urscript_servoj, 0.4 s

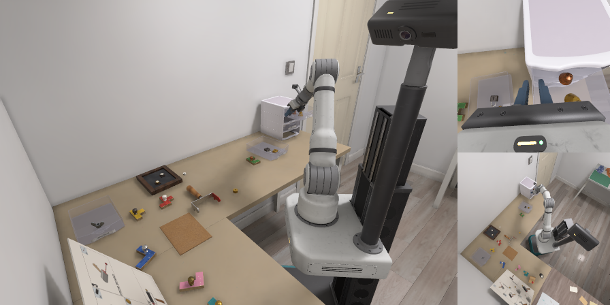R joints 95 30 89 -134 -42 -78, 102 -676 986, 43 -47 -77, -74 -67 0, 19. Torso joints 403. Base. Camera 299 794 1489, 10 -88 -46, -99 -10 -4
servoj([1.6663, 0.5170, 1.5569, -2.3454, -0.7284, -1.3547])
rq_move(210)
set_torso([0.403])
set_base([0.000, 0.000, 0.0000])

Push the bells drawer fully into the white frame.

servoj([1.7049, 0.4563, 1.5987, -2.3338, -0.7648, -1.3827])
set_base([0.000, 0.000, -0.0002])
